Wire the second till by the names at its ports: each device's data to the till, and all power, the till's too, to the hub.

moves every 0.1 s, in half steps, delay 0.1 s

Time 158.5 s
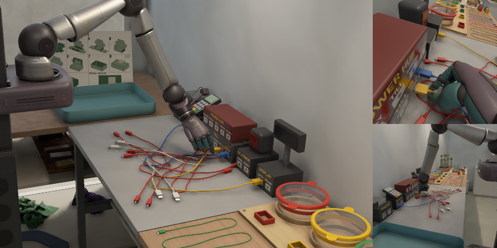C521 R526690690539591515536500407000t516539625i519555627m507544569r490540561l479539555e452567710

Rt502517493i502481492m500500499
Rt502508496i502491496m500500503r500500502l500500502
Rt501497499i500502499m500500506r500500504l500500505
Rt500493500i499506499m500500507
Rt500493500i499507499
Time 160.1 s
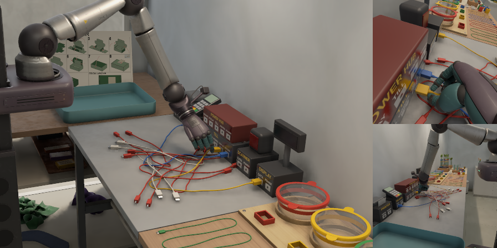C521 R526690690539591516536500407000t515538623i516556624m507544573r490540565l479539559e452566710

Rm500500497r500500497
Rm500500497r500500497l501500498
Ri502488496m500500497l500500498
Rm500500497r500500497l500500498
Rm500500497r500501497l500500498
Rt501513495i502487495m500500497l500501498
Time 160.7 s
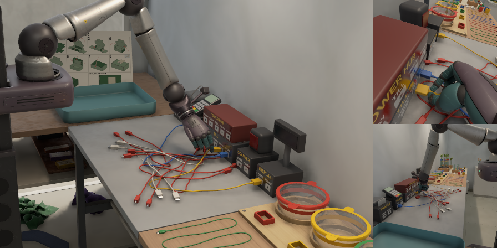C521 R526690690539591516536500407000t516539623i516555624m507544567r490540559l479539554e452566710

hold
Rt501514495m500500497r500501498l500501499
R500500500500502500500t502517493i503484493m500501498l500501499
R502502507499510504500t502523490i504478489r500501499
R503504514497518507500t503524490r499502499l500501499
R504502517499520504500t503524489
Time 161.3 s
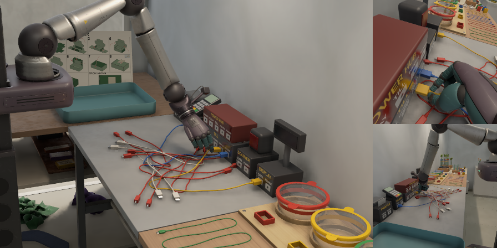C521 R526690691539591514534500406000t515539623i517554624m507545563r490542556l478541552e453566709

R507504516501516498500t503524489i504477488m500500499
R511504511504504491500i504476488
R514504508504496489500
R518500505502488494500
R519494505500488504500t505520492i504481491
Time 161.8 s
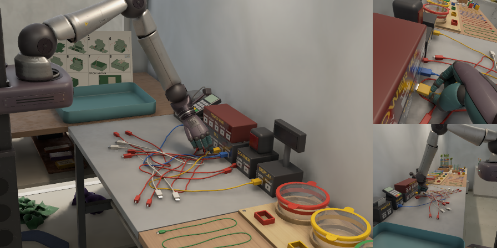C521 R526691692542590511527500404000t513540623i516554624m507545562r490543556l478542551e455568708

R522490509498494510500t504514495i503486494m500500501r500500501l501500501
R521488512498502512500t503509497i501491497m500500503r500499502l501499502
R517492517500506504500t503503499i501495499m500499504r500499503l501499503
R515496517503508493500m500499504r500499504l501499503
R514500514506502485500m500499504r500499503
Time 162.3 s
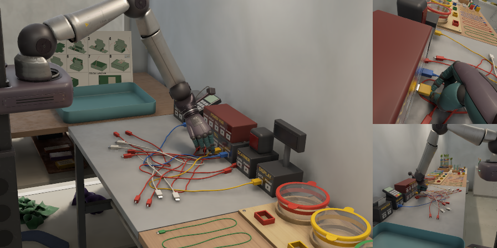C521 R527691692536593510527500404000t512543622i516558625m507544566r490542558l479541553e457567704

R513502509506494483500r500499503l500499502e476516540
R514498508504488491500e484506524
R514496508501488503500e500498500
R516494508499494508500e512492481
R515494510500500506500e515494478
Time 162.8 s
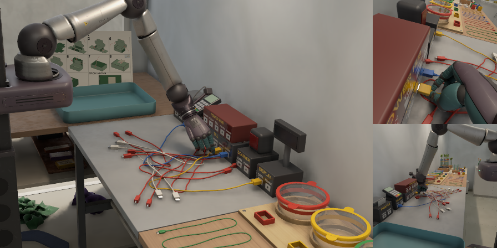C521 R527691692540591512529500404000t513543622i516558626m507543569r490541562l478540556e455568708

Re509500488
R511500511503500497500
hold
hold
hold
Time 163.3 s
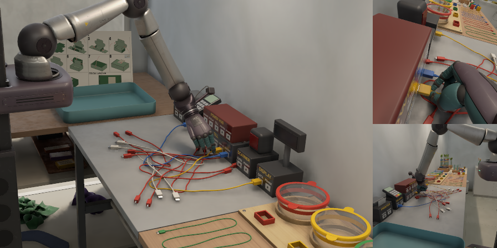C521 R528690692538592511528500404000t513543622i516558626m507543569r490541562l478540556e456567706

hold
R511498511500496500500
R513498509499496502500
R515498512502498501500
R514500514504502495500
R513502511504500489500
R513504509505494487500
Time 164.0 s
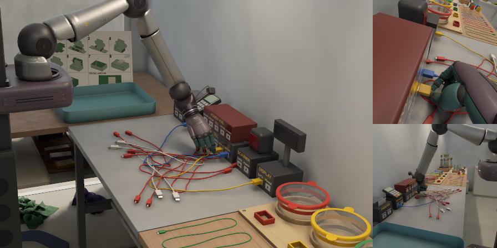C521 R528690692538592510527500404000t513543622i516558626m507543569r490541562l478540556e457567705

R513502509502490494500
R515498510501490503500t504503500i502490497
R515498510500494504500t504504499i502489496
R515500510501498503500t503505499i502488496r500500499
Rt504507498i503486495m500500499l501500499
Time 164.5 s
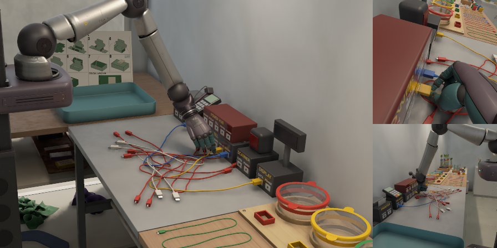C521 R528690692539591512530499405000t512543622i516558626m507543569r490541562l478540556e456568707

hold
Rt504509497i503484494r500501499
hold
Rt504511496i503482493m500501499r500501498l500501499
Rt504512495i503481492m500501498
Rt505513495i504480492l500501499
R515500510t505514494i504479491r500500499l500500499
R515500512503500497500t505514494i504478490m500500499
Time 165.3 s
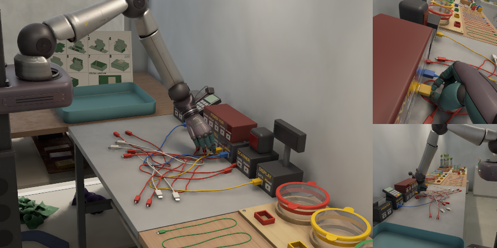C521 R528690692539592511529499404000t512544622i516558626m507545567r490542559l478541554e456568706

R518500515504504495500t504516493i503476489r500500499l500500499
R520502516504502491500
R518504513505496487500t504517492i503474488m500500498r500501499l500501499
R515506510504490489500
R518502509503488497500t505519491i505473487r500501498l501501499
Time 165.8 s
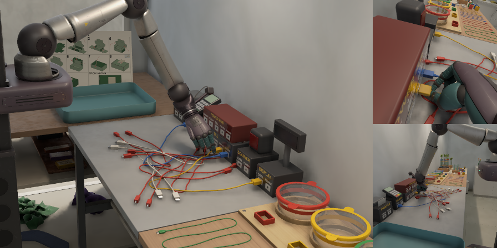C521 R528690692542590510526499404000t512544622i516558626m507545565r490542558l478541553e455569708

R520500510502492505500i506471486
Rt504514494i504476490
R519502512502498501500t504509497i503481493
Rt503504499i502487495m499500501r500499501l500499501
Rt503500500i502491497m499499503r500499503l500499502
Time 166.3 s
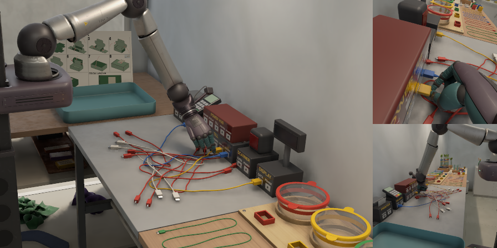C521 R528690692540591512529500404000t513544622i516558626m507545564r490543556l479542552e455568707

Rm500499504r500499504l500498503
hold
Rm500500503r500499503l501499502
R515502510l501500502
R509500505t504503500i502490497
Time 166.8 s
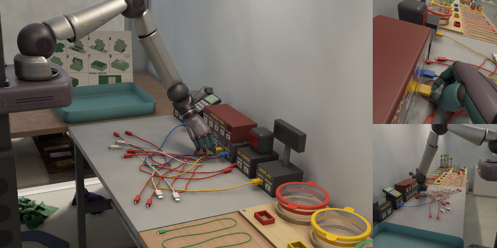C521 R528690692541591512529499404000t512543622i516558626m507544569r490541561l479540555e455568707

R502500501m500500501l500500501
R500500500t503498501i501494498m500500502r500500501l500500501
Rt502489502i500503500m500500502r500500502l500500502
Rt502483502i499510500m500499503r500499503
Rt502483502i499511500m500500502r500500502l500500502
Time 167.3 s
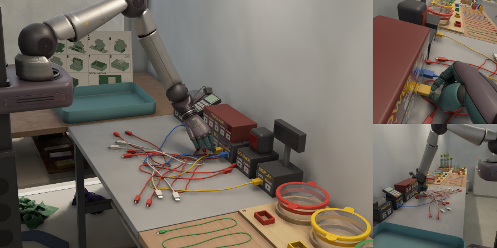C521 R528690692541590513530500405000t513539623i516558625m506544571r490541563l479540557e455568708

Rt503485501i499512500m500500502r500500502
R501498496500500500500t501495500i500510500m500501502
Rt500499500i500505500l500499501
R497496497t500502500i500499500m500500501
R491486495i500497500
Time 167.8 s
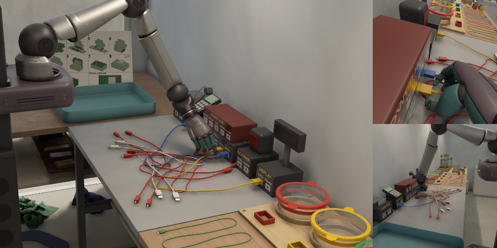C521 R528690692541590513530500405019t515524624i515572625m506544574r490540566l479539559e455568708

R482472491
R469458480i500498500e472458513
R462452466500496500500e467452513
R477460438500486500500e469470518
R500476412500478500500e477504527
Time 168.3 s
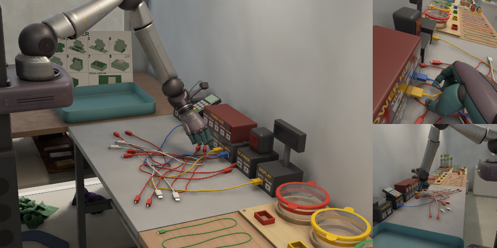C521 R523684689541590513531500405016t516525624i515569625m507544574r490540566l478539560e451562710

R514492409500478500500e481534538
R518498421499482502500e499534519
R514502435499484502500e528506472
R514502441499486502500e555480425
R518504436500484500500t500502500i500498500e572468386
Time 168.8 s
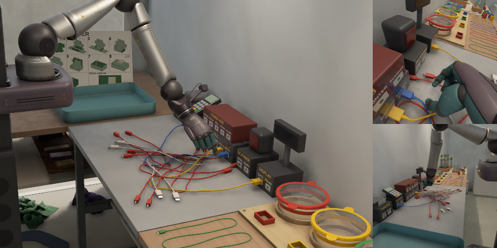C521 R526682673538591519545500411016t516525624i515569625m507544574r490540566l478539560e449564713

R525502424500478500500t501515496i502486496m500500498r500500499l501500499e577464356
R530502417501476498500t500503500i500497500m499500500r499500500l501500500e571472343
R527500425503478499500t501517495i502484495m500500498r500500498l500501498e554480360
R519500445503482499500t499497501i499503501m500500501r500500501l500500501e535490398
R510498469t499495502i499505502e517496444
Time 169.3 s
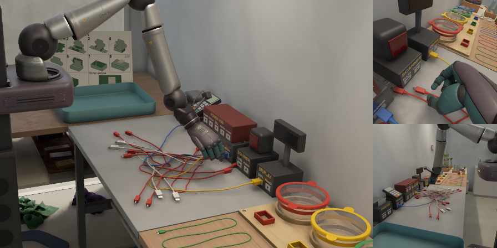C521 R531683658535591524557500418000t516537622i517557623m506543573r490540565l479539559e463558685

Rt499490503i498510503l500500501e507498475
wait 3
R498500499
hold
hold
R497500501
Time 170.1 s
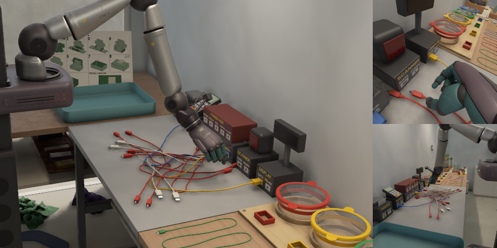C521 R532683655534590526560500420011t515528624i515565625m506544574r490540566l478539560e466557678

hold
hold
R496500499
hold
hold
R506514500500502500500t500502500i500498500
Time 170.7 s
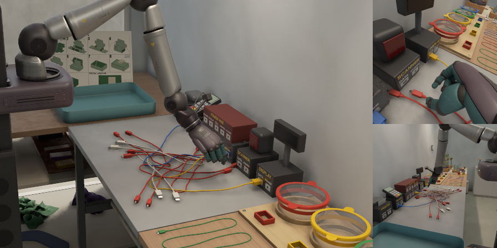C521 R532683655534590526560500420011t515528624i515565625m506544574r490540566l478539560e466557678

R515530501499504502500t500505499i500497499r500500499
R518546503t500501500i500501500r499500500
R518550505t500505499i500497499m500500499r500500499
R512544507t500507498i501493498m500500497r500500497l500500497
R511534511t501510497i502490497l501500497
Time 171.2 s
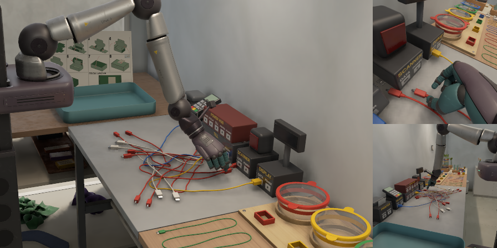C521 R535691656534591525558501419006t515532624i515563625m506544574r490540566l478539559e468564681

R511520515t500497501i500504501m500500501r500500501l501500501
R511510517t500493502i499506502r500500502l500500502
R508504514t499490503l500500502
R503502508r500500501
hold
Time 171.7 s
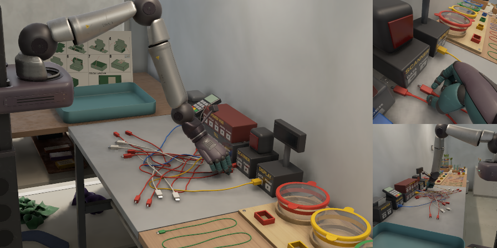C521 R537694659534591525558500419006t515533624i516563625m507544574r490540566l479539559e468569684

Rt500496501
Rt500495501
hold
Rt499503500i500497500
Rt499504500
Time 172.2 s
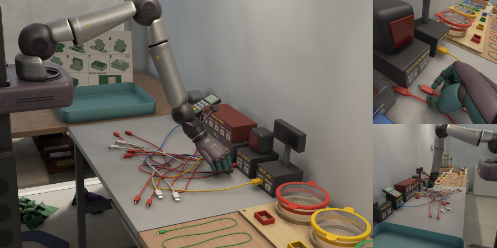C521 R537694659534591525558500419007t516532624i515563625m507544574r490540566l479539559e468569684

Ri500496500
Rt500505500i501496500
Rt500505500
Rt500503499i500498499
Rt500507498i500494498m500500498r500500498l500500499
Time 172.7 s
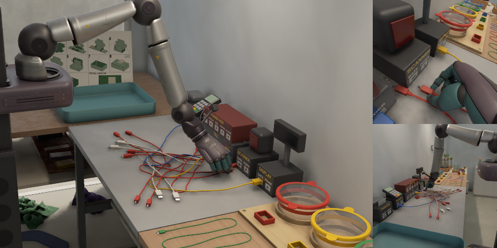C521 R537694659534591525558501419002t515535625i516560626m507544574r490540566l479539559e468569685

Rt500511496i501490497m500500497r500500497l501500497
Rt501511496
Rt501512496i502490497m500500497r500500497
Rm500500497r500500497l500500498
Rm500500497l500500498
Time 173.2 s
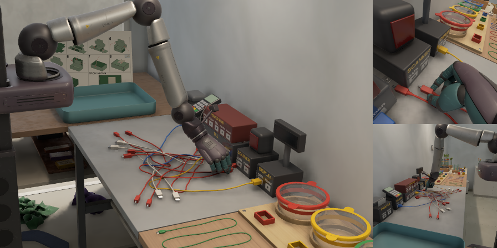C521 R537694659534591525558501419001t516535624i516559625m507544571r490540563l479539556e468569685

Rt500511497m500500497r500500497l500500498
Rm500500497r500500497l500501498
R499500497t500513496i501488496m500500497l500501498
R500490496498502499500t501517494i502485494m500500497r500501498l500501498
R500480494498504499500i502484494m500500497r500501498l500501498
R503476486498510499500t501515495i502486495
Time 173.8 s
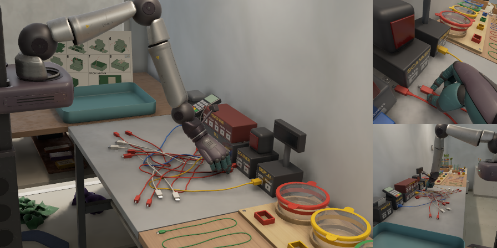C521 R537694659534591525558500418001t515536624i516559625m507544566r490540558l479540553e468569685

R506480479500514500500t501510497i501491497m500501498r499501499
R509486471500520500500t501508498i501493498l500501499
R510490469500522500500r499502499
R510492469500522500500
R511492472501522498500m500500501r500501500
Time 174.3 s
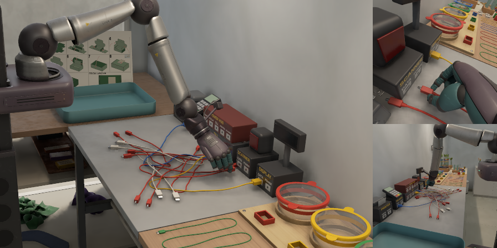C521 R539691655536591520549500413002t515535624i516559625m507545563r490542557l478542551e466570692

R510494474500520500500
R510494480501516498500
R507494488
hold
R500498496498502499500
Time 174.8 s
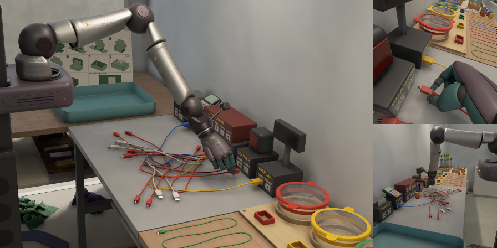C521 R542690650539591516537500407002t515536624i516559625m507545564r490543556l478542551e461580704

hold
R498498499
hold
hold
hold
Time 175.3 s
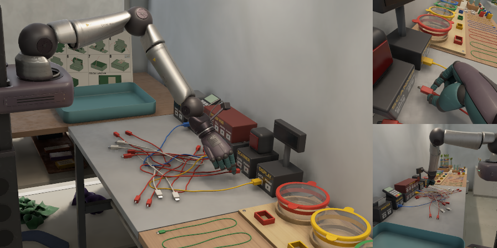C521 R542690650539591515536500407002t515536624i516559625m507545564r490543556l478542551e460582706

hold
R497498497
hold
Rt502508498l501500501
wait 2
R507502503503496499500
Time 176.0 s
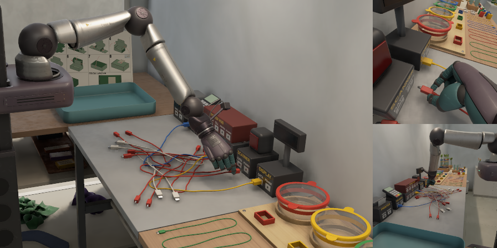C521 R542689649539591515536499407002t515536625i516559625m507545564r490543557l478542551e460582706

R515502506503494499500
R521502508
R519500507501496498500
R516500508
R513498505
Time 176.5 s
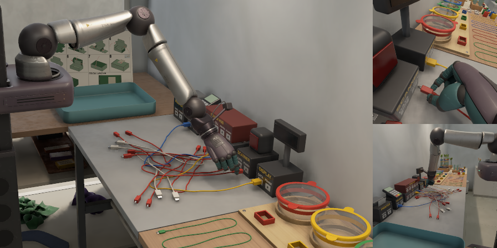C521 R545690651539590517539500408002t515535625i516559625m507545564r490543557l479542552e461582704

R507498503
Rt502509497i501491497
Rt503510497i502489497
Rt503512496i502488496m500500499l500500499
Rt503514496i502486495
